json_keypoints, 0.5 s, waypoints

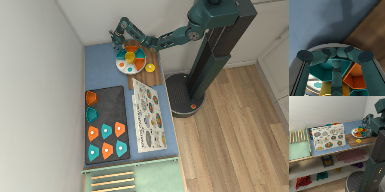R 568 -185 74, 0 8 -100, -99 -10 -1, 3, tips 0 -9 150, 7 4 151, -10 6 153. Base. Camera 434 668 1117, 1 -37 -93, -99 14 -6
{"arm": {"points": [568.1, -194.1, 193.4, 579.6, -183.4, 73.9, 557.1, -185.7, 73.6], "thumb": [0.0, -9.2, 150.3], "index": [7.4, 4.3, 150.9], "middle": [-9.6, 5.6, 152.5]}, "base": [0.0, 0.0, 0.000]}

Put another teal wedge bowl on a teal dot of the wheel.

{"arm": {"points": [568.6, -193.2, 206.6, 588.1, -181.5, 87.1, 549.4, -185.6, 86.8], "thumb": [0.0, -16.6, 150.7], "index": [14.6, 8.2, 151.3], "middle": [-16.0, 9.3, 151.7]}}
